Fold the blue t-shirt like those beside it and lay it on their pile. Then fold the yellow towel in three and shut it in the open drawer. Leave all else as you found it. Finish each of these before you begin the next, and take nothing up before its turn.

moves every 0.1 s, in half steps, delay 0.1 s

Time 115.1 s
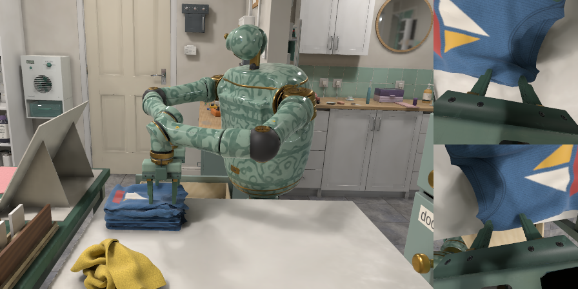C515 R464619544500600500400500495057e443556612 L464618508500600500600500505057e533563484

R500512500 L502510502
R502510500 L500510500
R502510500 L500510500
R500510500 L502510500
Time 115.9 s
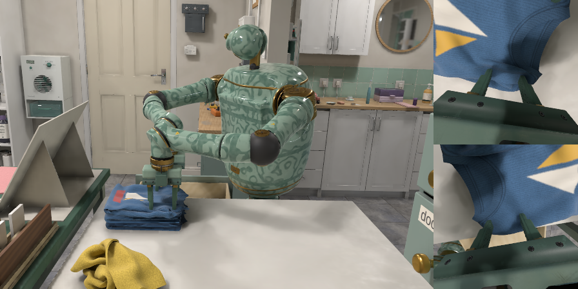C515 R464624544500600500400500495057e444560612 L464622508500600500600500505057e533566485

R502510500 L500510502
R500496500 L500498500
hold
hold
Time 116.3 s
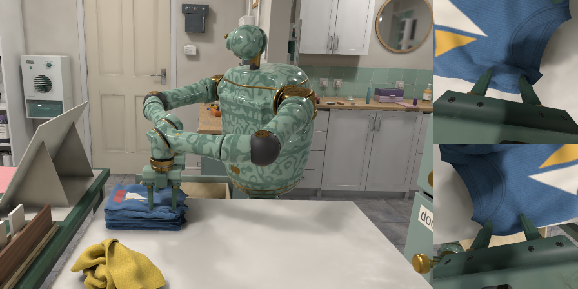C515 R464625544500600500400500495057e444560612 L464622508500600500600500505057e533567485

R500500502
hold
hold
hold
R500490500 L500492502
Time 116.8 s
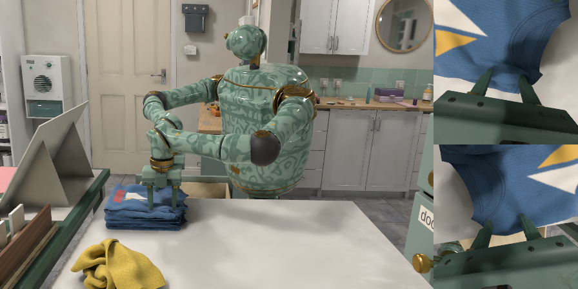C515 R464625544500600500400500495057e444560612 L464622508500600501600500505057e533567485

R502480502 L500480502
R502466502 L500468502498500500500
R502454502502500502503 L500456502498500500503
R500444502 L498446498
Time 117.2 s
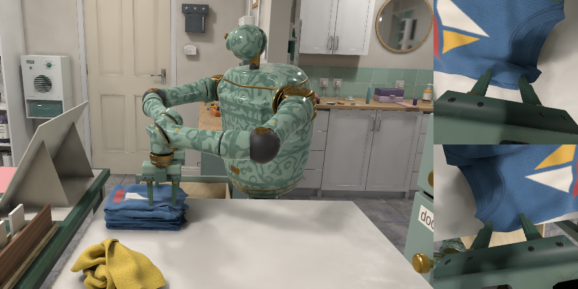C515 R464618544500600500400500495060e443555612 L464617508500600500600500505060e532563484

R498440504500500500511 L497440494500500500510
R493438505 L495438487
R493438507500500500509 L492438483500500500510
R493438507 L490438479
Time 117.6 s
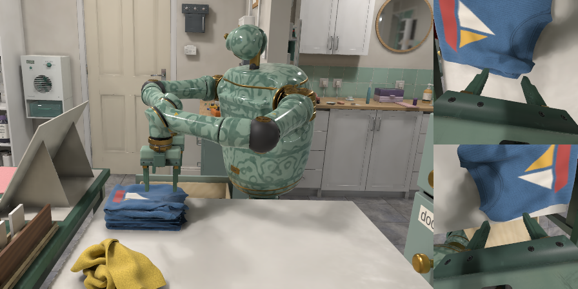C515 R463607545500600500400500495080e442549613 L463605506500600500600500505080e532557483

R491438509502500500510 L490440479500500500510
R491440509 L490440481
R491438509500500500510 L490438481500500498509
R491440509 L490438481
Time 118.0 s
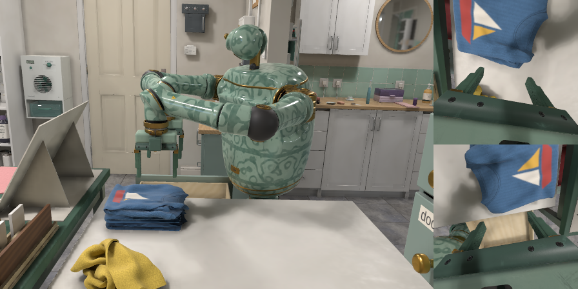C515 R461594546499600500400499495099e442540615 L461593502500600500600500505099e530549484

R491440509500500500507 L490440479500500500508
R491446507 L492446481
R493452505502500500503 L493452485498502500503
R495462506 L495462489
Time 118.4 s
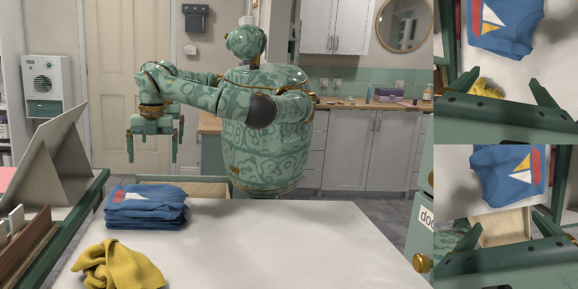C515 R459581548500600500400500495110e442530617 L459580497501600500600499505110e528540486

R498474504 L497474492500500500500
R498486502 L498486496
hold
hold
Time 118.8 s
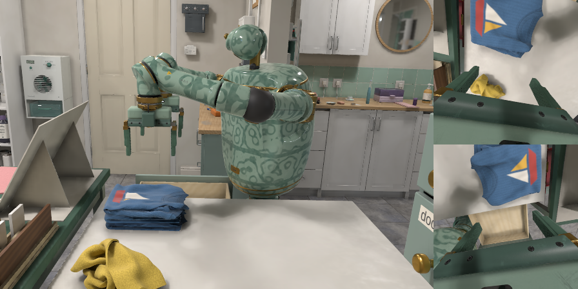C515 R458577548500600500400500494110e442528618 L458576496501600500600499505110e528538486

hold
L502500498500494502500
L504500496500488502500
L505502492500482502500
L507502491500478502500
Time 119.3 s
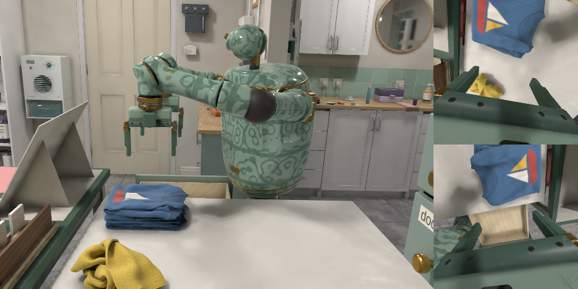C515 R458578548500600500400500494110e443528618 L459576496500600500599500510110e528538486

L507504487500472502500
L509504487500468502500
L510504485500466504500
L510504485500464504500
